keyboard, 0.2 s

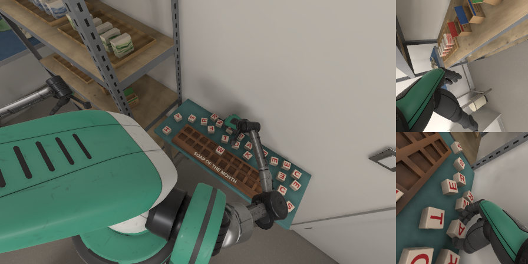R 226 851 544, 21 95 23, -72 -1 70, 34, tips 15 20 125, 24 68 126, 6 69 126, -10 40 66, -22 39 60. L -587 659 522, -69 70 -20, 1 -27 -96, 96, tips 15 12 123, 21 -106 124, 4 -106 125, -13 -107 122, -28 -104 102. Base. Camera 879, 4 85 52, 100 -5 0

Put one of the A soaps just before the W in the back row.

R> r15 x16 thumb 0 9 -2 index -1 -1 -1 middle 0 -4 -1 ring 0 0 -1 little 1 0 -2
